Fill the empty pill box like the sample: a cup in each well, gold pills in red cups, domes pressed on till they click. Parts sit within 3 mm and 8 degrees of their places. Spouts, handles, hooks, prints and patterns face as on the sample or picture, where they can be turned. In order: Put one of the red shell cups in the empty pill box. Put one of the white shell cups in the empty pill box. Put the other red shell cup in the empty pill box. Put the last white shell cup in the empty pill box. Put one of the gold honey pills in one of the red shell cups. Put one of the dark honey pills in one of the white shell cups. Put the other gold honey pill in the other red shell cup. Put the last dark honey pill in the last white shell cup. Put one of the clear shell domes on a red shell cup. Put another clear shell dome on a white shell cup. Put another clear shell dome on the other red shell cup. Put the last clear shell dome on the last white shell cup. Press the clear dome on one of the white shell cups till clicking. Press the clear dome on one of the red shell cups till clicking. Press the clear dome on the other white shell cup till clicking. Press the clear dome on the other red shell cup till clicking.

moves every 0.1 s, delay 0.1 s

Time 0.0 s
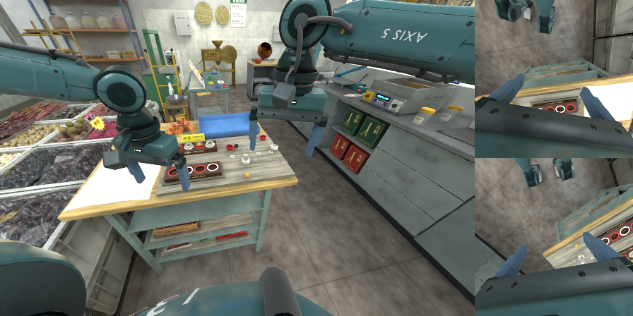C538 R526551324500600501402500520110e591508287 L458572317500600500402500518110e395497281 E511538

hold
B502501503
B507504512
B515509524
B522514536
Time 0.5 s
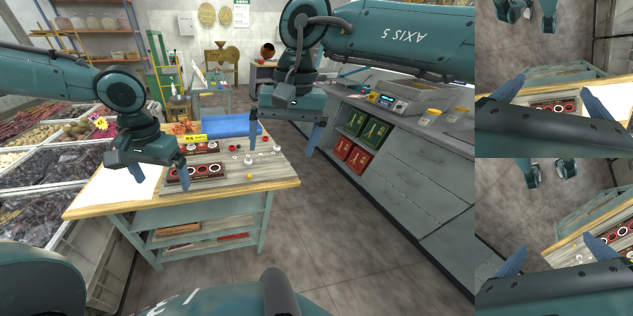C538 R526551324500600501402499520110e592508286 L457572317499600500402499518110e395497282 E511538

B528518546
B533522555
B538525563
B541528569
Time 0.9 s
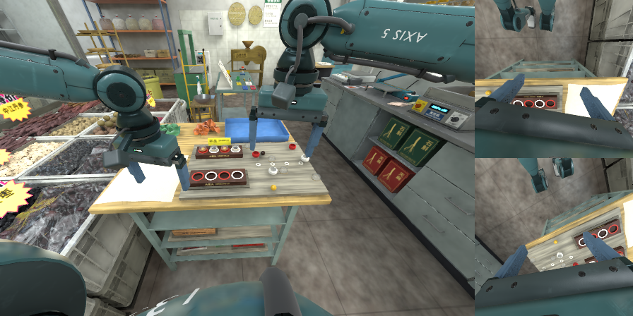C538 R526551324500600501402499520110e593508283 L457572317499600500402499518110e397497282 E511538

B544530574
B545531577
B545532577
B544531575
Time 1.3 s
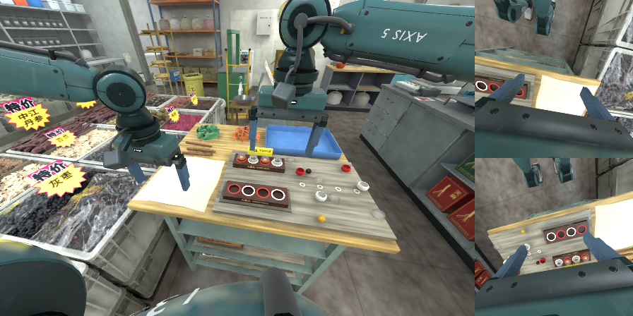C538 R526551324500600501402500520110e594508281 L458572317500600500402500518110e397497281 E511538

B543529573
B540527568
B536524561
B531521552
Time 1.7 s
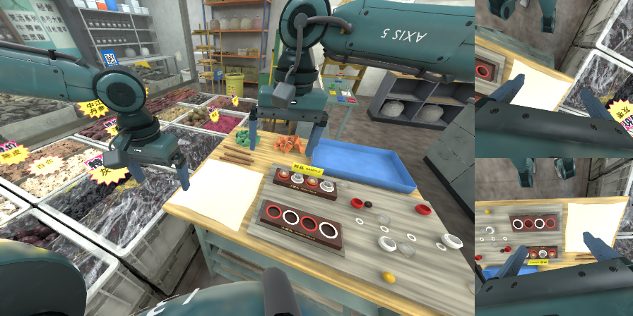C538 R526551324500600500402500520110e593508282 L458572317500600500402500518110e397497281 E511538

B525517543
B519512532
B512507520
B505503509
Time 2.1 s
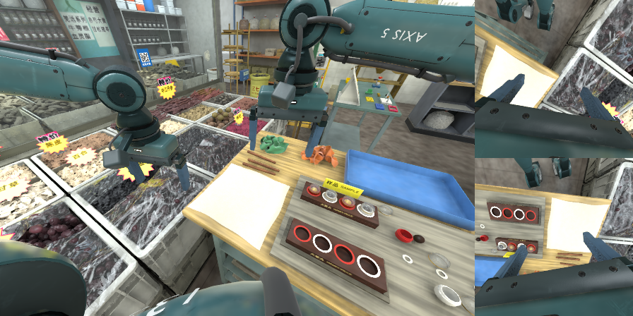C538 R526551324500600500402500520110e592508285 L458572317500600500402500518110e396497281 E511538

hold
hold
hold
hold
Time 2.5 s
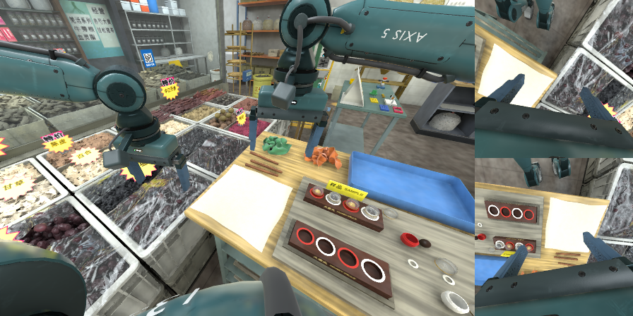C538 R526551324500600501402500520110e591508287 L458572317500600500402500518110e395497281 E511538

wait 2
E499500
E485502
E459506
E425511
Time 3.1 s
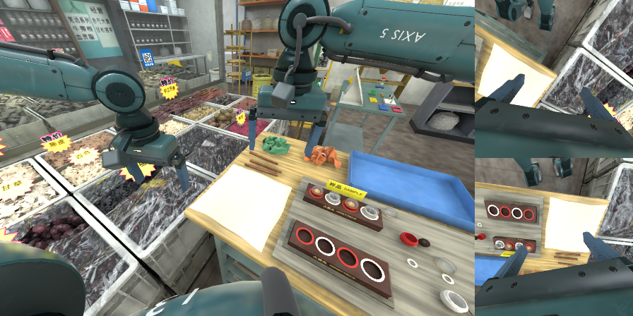C538 R525551324500600501402500519110e590508288 L456572317500600500401500517110e394497280 E511538

E394516
E371520
E361521
E365520
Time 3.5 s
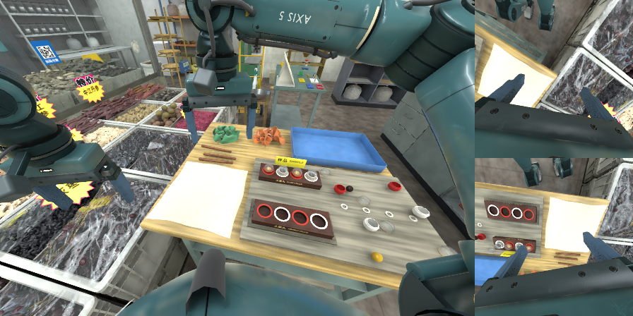C542 R487550326499600501402500479110e561507318 L427571293500600500402500478110e383496234 E488542

E383518
E413513
E449508
hold
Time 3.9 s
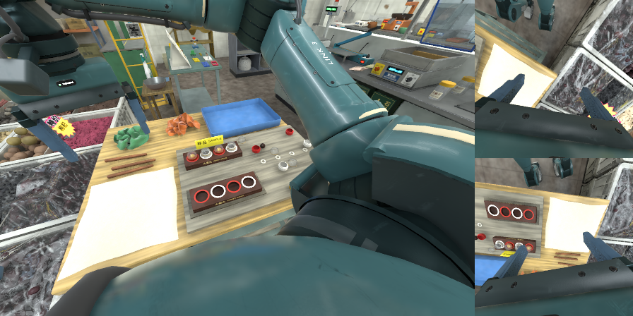C546 R441548305499600500426500433110e509505336 L406569246500600500427500432110e398495174 E458546

hold
hold
hold
hold
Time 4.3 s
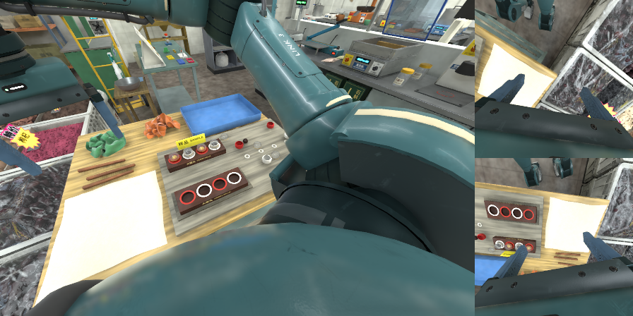C547 R435548300499600500432500427110e500505336 L405569238500600500433500426110e403494166 E453547

hold
R506506507500502500460
R514513515500505500460
R521520525500508500460
R526524531500510500460
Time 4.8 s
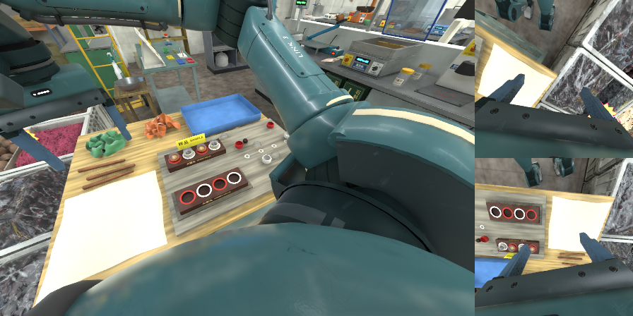C547 R439552305499600500428500430093e504506339 L405569238500600500433500426110e403494166 E453547

R529526533500511500460
R530527534500511500500e538514518
R530527534500511499500e538514515
R529527534500511499500e536515512
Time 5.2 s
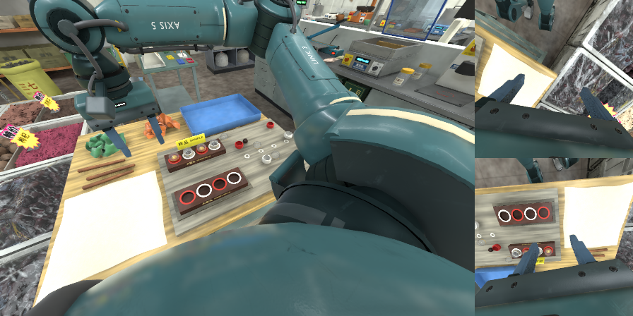C547 R451563319499600500418499443057e519513348 L405569238500600500433500426110e403494166 E453547

R529528534500512500500
R530528534500512500500
R530527534500511500500
R529527534500510499500
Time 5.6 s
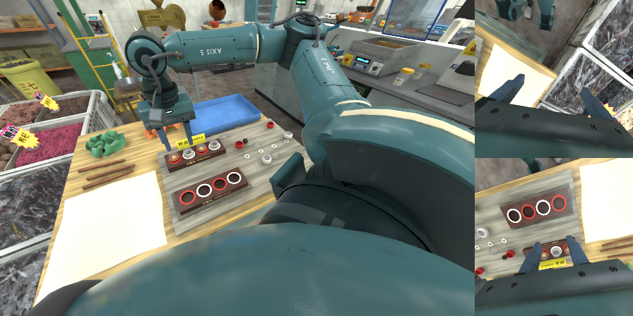C547 R464576334499600500409499459049e535520353 L405569238500600500433500426110e403494166 E453547

R529527534500511499500
R529527535500511500500
R530528535500511500500e531511496
R530528534500511500500
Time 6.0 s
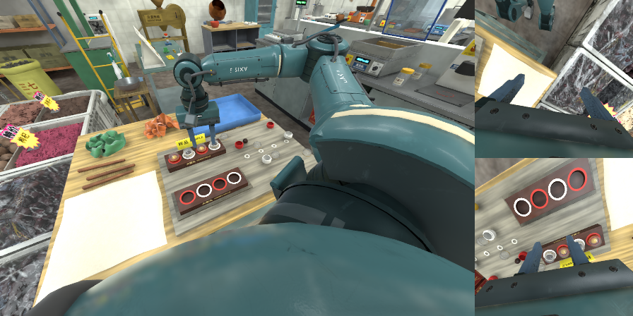C547 R477588350499600499403499474049e550528353 L405569238500600500433500426110e403494166 E453547

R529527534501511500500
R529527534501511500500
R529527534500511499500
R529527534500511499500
